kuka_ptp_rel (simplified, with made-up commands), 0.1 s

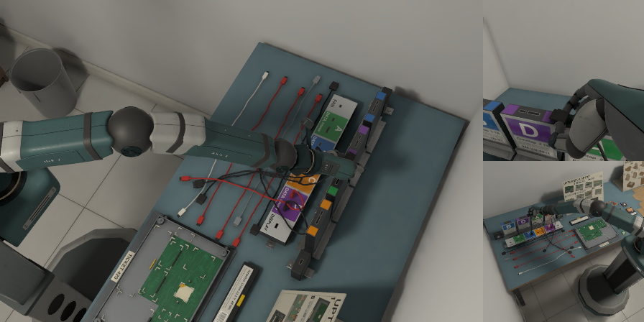R joints 54 79 49 -1 55, 570 -649 142, 65 -6 -76, -9 -100 0, 8, tips 19 30 107, 18 62 108, 7 44 64. Torso joints 768. Base. Camera -73 -805 1431, 35 28 -89, 50 -87 -7

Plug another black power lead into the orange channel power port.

PTP_REL {A1 -0.06, A2 -1.49, A3 1.59, A4 -0.12, A5 0.03}
GRIP(0.0)
